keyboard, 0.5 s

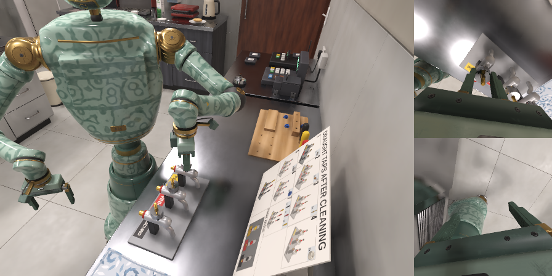R -539 738 547, 0 100 0, -97 0 -24, 110. L -53 535 559, -1 100 0, 10 0 -100, 32. Base. Camera 1561, 1 61 79, 100 -2 0

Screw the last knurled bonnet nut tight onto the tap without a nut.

L> q1 z11
